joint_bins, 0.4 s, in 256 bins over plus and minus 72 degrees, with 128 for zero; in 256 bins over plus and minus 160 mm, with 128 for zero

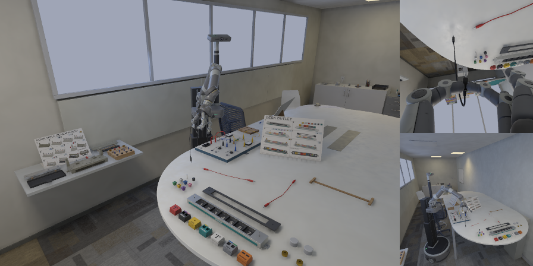R joints -14 39 -31 79 -23 41 -33, 807 -204 268, 44 -49 -76, 86 47 19, 4, tips 0 -17 158, 30 94 176, 0 11 161, -30 94 177. Torso joints 972. Base. Camera 2302 -458 798, -92 17 -35, 19 98 -2

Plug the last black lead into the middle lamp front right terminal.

122 129 125 140 128 118 138 0 128 128 128 128 128 128 128 128 128 128 128 128 128 128 128 128
